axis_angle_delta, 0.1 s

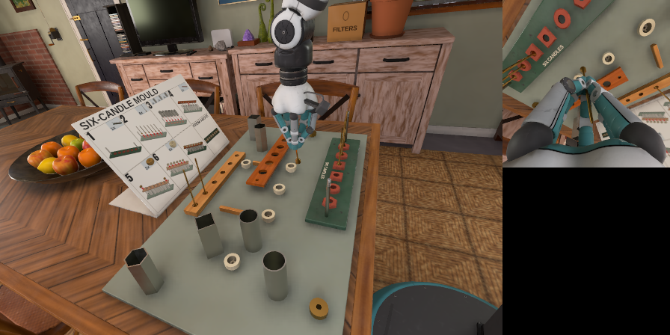R 526 26 146, 0 0 -100, 99 13 0, 0, tips 0 -8 148, 7 -2 151, 4 5 150, -5 5 151, -8 -3 148. Base. Camera 275 525 455, 52 -64 -56, -82 -56 -12

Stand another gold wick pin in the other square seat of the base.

position: -4.4 -2.5 -0.2; rotation: 0.03 0.06 -1.00 4.0; thumb: 0.0 0.5 -0.3; index: -1.0 0.4 -0.5; middle: -0.6 -0.8 -0.4; ring: 0.7 -0.8 -0.5; little: 0.7 0.3 -0.4
base: 0.0 0.0 0.0
